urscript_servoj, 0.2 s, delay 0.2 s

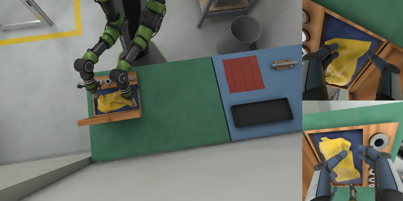R joints 60 -16 126 24 -73 145, 290 -488 77, 5 -2 -100, -91 42 -5, 24, tips 0 -21 145, 12 20 147, -12 20 147. L joints -63 42 47 -35 -69 -115, 429 -340 62, -1 0 -100, 99 -10 -1, 68, tips 0 43 146, 12 -42 147, -12 -42 147. Torso joints 698. Base. Camera 698 -356 1111, -16 11 -98, 55 83 0
servoj([1.0455, -0.2824, 2.1922, 0.4230, -1.2825, 2.5388]) # right
rq_move(206) # right
set_thumb([0.000, -0.021, 0.145]) # right
set_index([0.012, 0.020, 0.147]) # right
set_middle([-0.012, 0.020, 0.147]) # right
servoj([-1.1039, 0.7262, 0.8153, -0.6168, -1.1956, -2.0112]) # left
rq_move(118) # left
set_thumb([0.000, 0.043, 0.146]) # left
set_index([0.012, -0.042, 0.147]) # left
set_middle([-0.012, -0.042, 0.147]) # left
set_torso([0.698])
set_base([0.000, 0.000, 0.0000])

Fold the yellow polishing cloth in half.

rq_move(205) # right
set_index([0.012, 0.020, 0.146]) # right
set_middle([-0.012, 0.020, 0.146]) # right
servoj([-1.1043, 0.7379, 0.7596, -0.6275, -1.1602, -1.9842]) # left
rq_move(117) # left
set_thumb([0.000, 0.042, 0.145]) # left
